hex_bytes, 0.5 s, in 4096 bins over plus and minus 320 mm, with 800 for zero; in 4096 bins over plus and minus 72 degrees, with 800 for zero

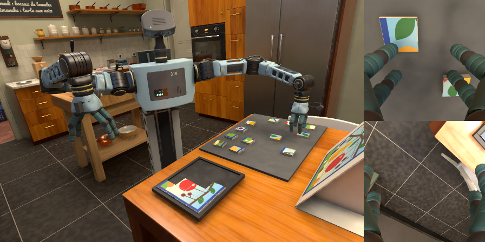R -306 265 626, 0 100 0, 100 0 -7, 112, tips 19 -66 131, 19 66 131, -19 66 131, -19 -66 131. L 529 458 963, -2 100 0, -63 -1 -78, 58, tips 19 37 131, 19 -37 131, -19 -37 131, -19 37 131. Base. Camera 526, -3 36 93, 100 9 0

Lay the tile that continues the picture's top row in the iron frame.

80080080080080080000080080080080080080080080080080080080083A78E8217FE7FF7F779E800800800800800800800800800800800800800800800
